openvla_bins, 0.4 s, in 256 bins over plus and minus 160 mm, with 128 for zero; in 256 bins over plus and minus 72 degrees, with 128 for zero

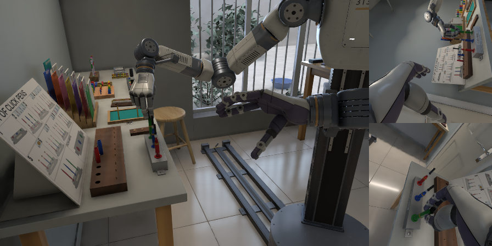R -118 -30 927, 4 92 39, -8 39 -92, 4, tips 12 37 123, 24 56 125, 7 57 125, -9 39 59, -21 39 53. L 114 18 572, -81 58 4, 49 72 -49, 96, tips 15 12 123, 21 -106 124, 4 -106 125, -13 -107 122, -28 -104 102. Base. Camera 453, -4 -92 -39

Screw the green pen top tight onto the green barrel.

128 128 128 131 204 160 0 129 128 128 128 128 128 128 128 128 127 129 127 128 129 127 128 128 128 128 128 128 255 128 128 128 128 128 128 128 128 128 128 128 128 128 128 128 128 128 128
